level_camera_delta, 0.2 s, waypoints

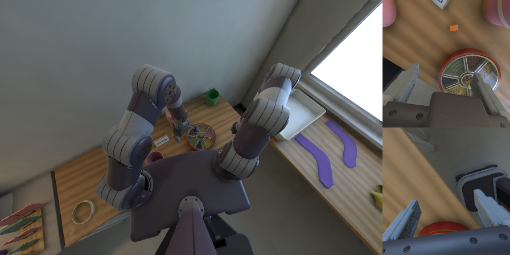R 297 808 335, 0 100 0, 10 0 -99, 94. L -55 732 314, 0 100 0, 49 0 87, 94. Base. Camera 908, 0 90 44, 100 0 0

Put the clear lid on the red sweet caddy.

done
